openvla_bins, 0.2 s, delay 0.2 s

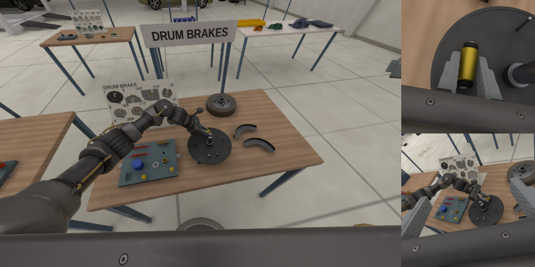R 335 -109 222, -67 -35 66, 74 -34 57, 110. L 34 -10 763, 68 34 65, 20 77 -61, 23. Base. Head -1 51. Camera 644, 0 -63 -78

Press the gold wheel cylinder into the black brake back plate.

128 128 128 128 128 128 255 128 128 128 128 128 128 88 128 128 128 128 128
